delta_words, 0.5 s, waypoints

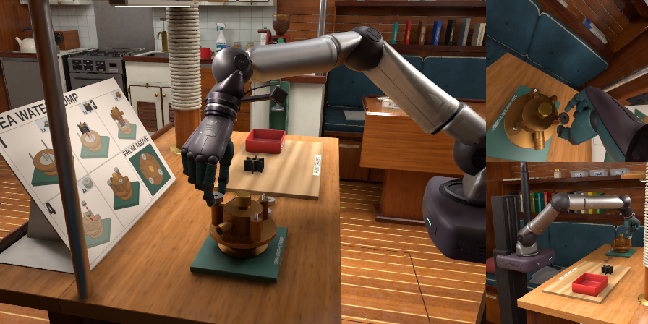R -47 316 664, 1 100 1, -38 2 -92, 18, tips 15 24 124, 15 70 125, 6 44 74, -10 40 66, -22 39 59. Base. Camera 432, 0 36 93, 100 -1 0

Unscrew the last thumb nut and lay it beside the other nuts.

R right 1 up 1 away 1 cw 64 tipleft 1 close 1t500500500i500500500m500500500r500500500l500500500 B500500500
